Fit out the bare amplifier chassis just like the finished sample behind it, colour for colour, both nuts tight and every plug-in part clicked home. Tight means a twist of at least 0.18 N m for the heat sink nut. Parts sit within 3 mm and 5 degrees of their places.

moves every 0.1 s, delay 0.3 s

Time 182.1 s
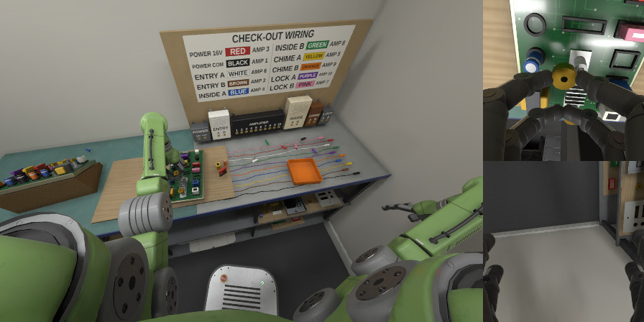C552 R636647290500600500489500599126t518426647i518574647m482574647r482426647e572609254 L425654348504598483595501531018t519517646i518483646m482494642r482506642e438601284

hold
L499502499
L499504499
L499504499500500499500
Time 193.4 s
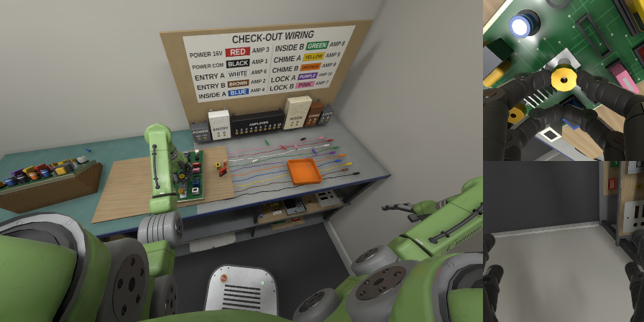C552 R636648290500600500489500599126t518426647i518574647m482574647r482426647e572609254 L429660349507600494566500575018t519517646i518483647m482494642r482506642e439620280

L500499499500498500500t500489496i499516494m500506497r500494497
L500499499500497500500t500496499i500506498m500502499r500498499
L500500500500495500500t500501500i500499500m500499500r500501500
L500500500500490500500t500501500i500499500m500499500r500501500
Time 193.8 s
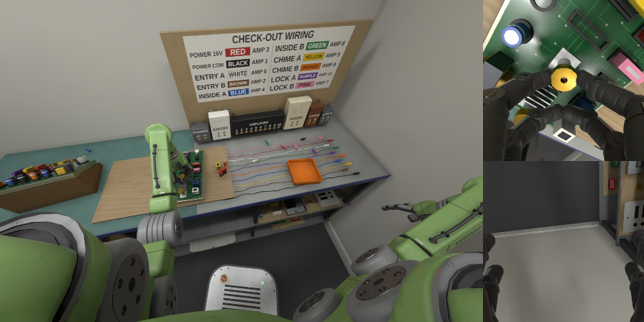C552 R636648290500600500489500599126t518426647i518574647m482574647r482426647e572609254 L429660349506600494570500572018t519517646i518483647m482494642r482506642e439620280

L501499501500477500500t500502500i500499500m500498500r500502500
L502500503500464500500t500502500i500498500m500498500r500502500
L502500506500453500500t500504499i500495499m500492501r500508501
L501499507500447500500t500504499m500489502r500511502
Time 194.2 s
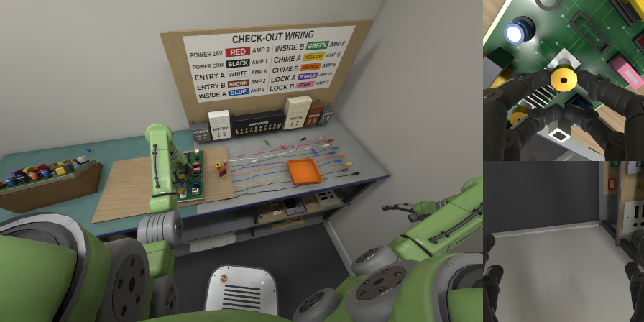C552 R636648290500600500489500599126t518426647i518574647m482574647r482426647e572609254 L429660349507600495559500581023t519519647i518481647m482493643r482507643e439620280

L499499507500444500500t500502500i500498500m500489503r500511503
L497499507501443500500m500492502r500508502
L496499506501443500500t500499500m500495502r500505502
L494500505500443500500m500497501r500503501
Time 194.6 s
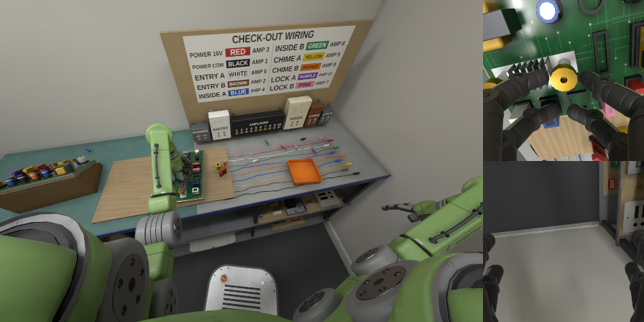C552 R636648290500600500489500599126t518426647i518574647m482574647r482426647e572609254 L430660352509600500490501599031t519524646i518477646m482484644r482516644e439617279

L493500504500444500500
L492499503500443500500
L492499501500443500500e501496498
L492500499500443500500e501501499
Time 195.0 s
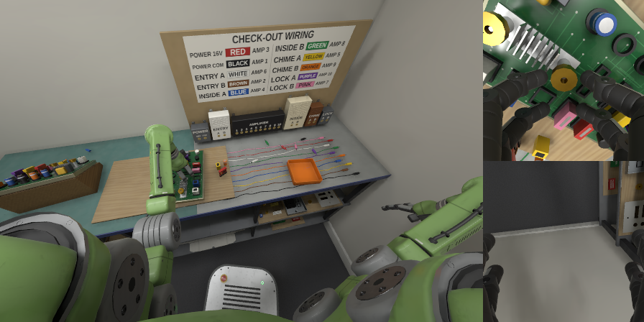C552 R636648290500600500489500599126t518426647i518574647m482574647r482426647e572609254 L428660356505600507417500556030t519523646i518477647m482478646r482522646e440615278

L492500497500444500500e501501500
L492499496500444500500e501500501
L493499494500443500500e501499501
L495500493500443500500e500500501
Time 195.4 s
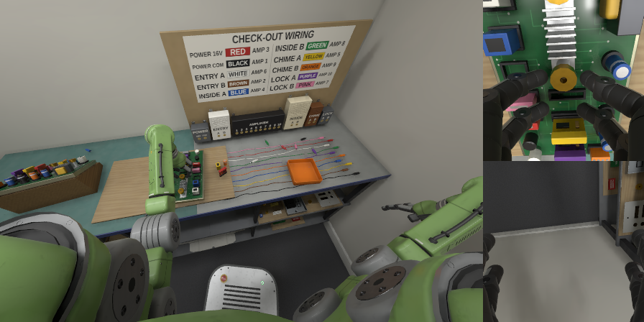C552 R636648290500600500489500599126t518426647i518574647m482574647r482426647e572609254 L424660356498600508404500473030t519523646i518477647m482478646r482522646e440614277

L496500492500443500500e500500502
L497499491500443500500e500498502
Re500501500 L499499491500443500500e500494502
Re500502500 L501500491500443500500e500495502
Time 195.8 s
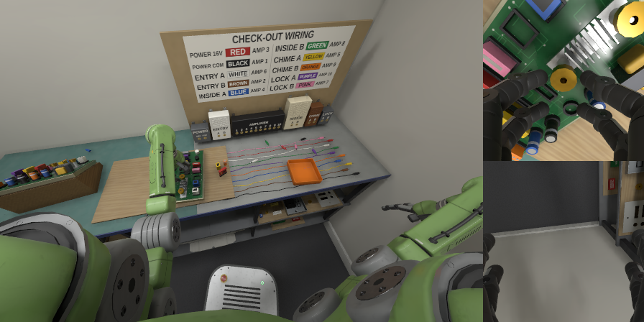C552 R636648290500600500489500599126t518426647i518574647m482574647r482426647e572609254 L422660354492600504458500409030t519523646i518477647m482478646r482522646e440614277

Re500502500 L502500492500443500500e499497503
Re499501500 L503500493500443500500e499497503
L505499494500443500500
L506499495500443499500e499497502
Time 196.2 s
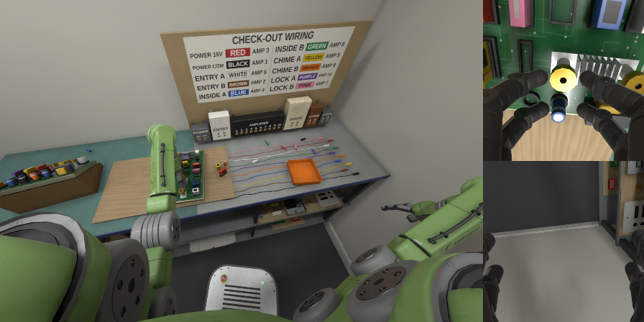C552 R636649290500600500489500599126t518426647i518574647m482574647r482426647e572610254 L422660350492600496543500409030t519523646i518477647m482478646r482522646e440613278

L507500496500443499500e499503502
L507500498500443500500e499500501
L507499500500443500500e500496501
L507500501499447500500e499497500
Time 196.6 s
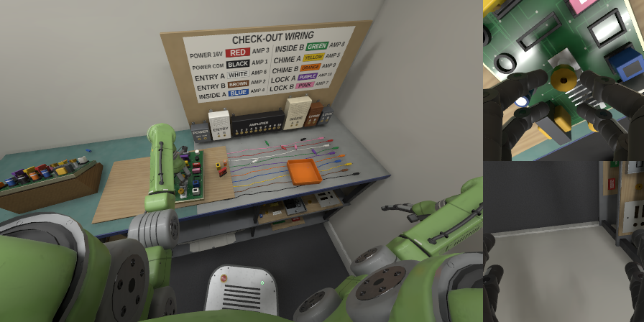C552 R636647290500600500489500599126t518426647i518574647m482574647r482426647e572609254 L424659348498600492597500474030t519523646i518477647m482478646r482522646e440610278

L504499500500467500500
L501499500500489500500
hold
L499500499500500500500
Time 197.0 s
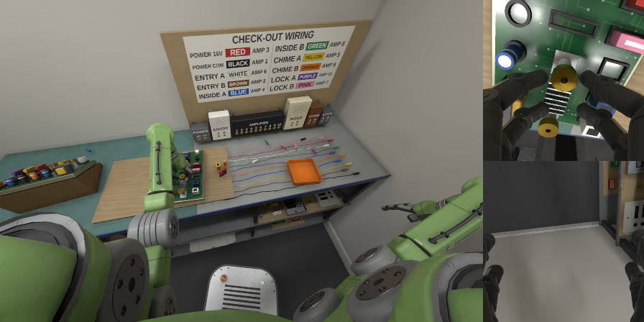C552 R636648290500600500489500599126t518426647i518574647m482574647r482426647e572610254 L428660348504600492586500551030t519523646i518477647m482478646r482522646e440610278

Lt500498500i500503500m500502500r500498500
L499500499501501500500t500496500i500505500m500504500r500496500
L500499499501502500500t500496500i500505500m500505500r500496500
L500499499500502499500t500496500i500505500m500504500r500496500
L499499499500503499500t500496500i500505500m500505500r500496500
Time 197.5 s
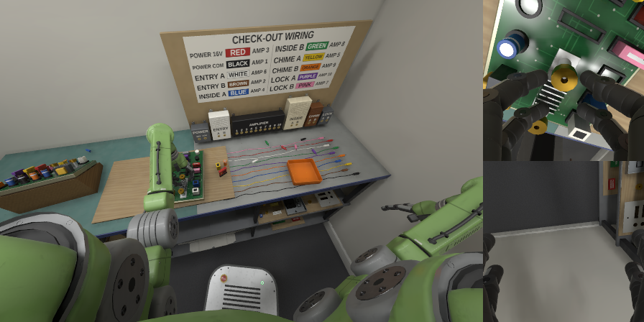C552 R636648290500600500489500599126t518426647i518574647m482574647r482426647e572610254 L428660348505600493584500554028t519522646i518478647m482478646r482522646e440610278

L498500499500507500500t500498500i500501499r500496500
L498500498500512500500t500497499i500506498m500504499r500496499
L497500498500521500500t500492497i500514495m500510496r500490496
L495500498500533500500t500487494i500521491m500516492r500484492
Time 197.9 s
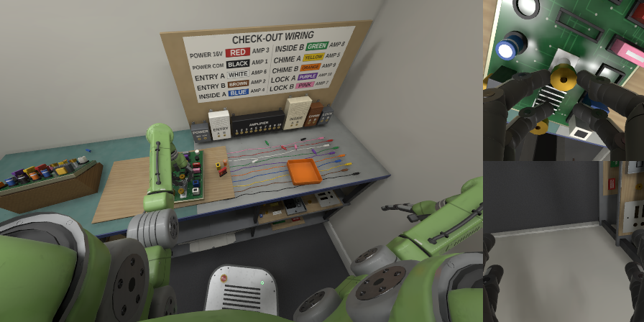C552 R636648290500600500489500599126t518426647i518574647m482574647r482426647e572610254 L428660348505600493586499550021t519518647i518481647m482484646r482517646e440610278

L493499498500545500500t500487494i500521491m500515493r500486493
L492499499501552500500t500486495i500522491r500490496
L492499501501556500500
Re500501500 L492499502500557500500m500508497e501505501
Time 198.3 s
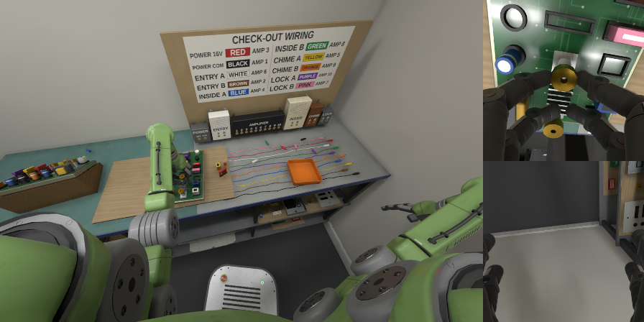C552 R636648290500600500489500599126t518426647i518574647m482574647r482426647e572610254 L426660348502600491599499512019t519517646i518483647m482494642r482506642e440612279

L493499504500557500500e501502500
L494500505501557500500e501505499
L496499506501557500500
L497499507501557501500
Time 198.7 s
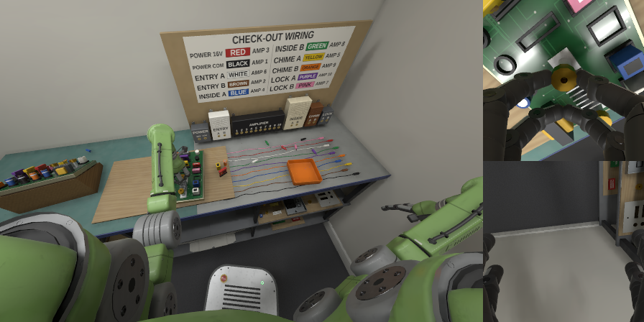C552 R636648290500600500489500599126t518426647i518574647m482574647r482426647e572610254 L423660349495600493575499434018t519517646i518483647m482494642r482506642e440615279

L499500507500558501500
L501500507500557500500
L503500507500557500500
L504499506501557500500
